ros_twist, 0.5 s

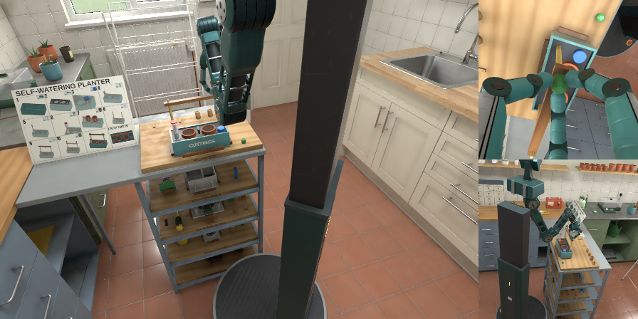R 339 -268 243, 0 0 -100, -49 87 0, 17, tips 0 -16 151, 15 9 152, -15 8 152. Base. Camera -188 588 661, 36 -71 -61, -90 -43 -4

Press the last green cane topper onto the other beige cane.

twist: {linear: {x: -0.059, y: -0.060, z: 0.056}, angular: {x: -0.20, y: -0.13, z: -0.43}}
gripper: {position: 0.030}
thumb: {thumb_x: 0.000, thumb_y: -0.009, thumb_z: 0.003}
index: {index_x: 0.008, index_y: 0.004, index_z: 0.001}
middle: {middle_x: -0.010, middle_y: 0.005, middle_z: 0.000}
cmd_vel: {linear: {x: 0.000, y: 0.000}, angular: {z: 0.000}}
